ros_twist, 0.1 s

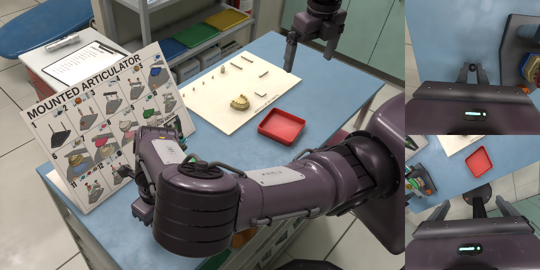R 373 48 325, 0 0 -100, 0 -100 0, 110. L 302 484 14, -1 0 -100, 43 -90 -1, 19. Base. Camera -145 595 791, 62 -32 -72, -44 -90 1

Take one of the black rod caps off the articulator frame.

right_twist: {linear: {x: 0.000, y: 0.000, z: 0.000}, angular: {x: 0.00, y: 0.00, z: 0.00}}
right_gripper: {position: 0.110}
left_twist: {linear: {x: 0.000, y: 0.000, z: 0.000}, angular: {x: 0.00, y: 0.00, z: 0.00}}
left_gripper: {position: 0.040}
cmd_vel: {linear: {x: 0.000, y: 0.000}, angular: {z: 0.00}}
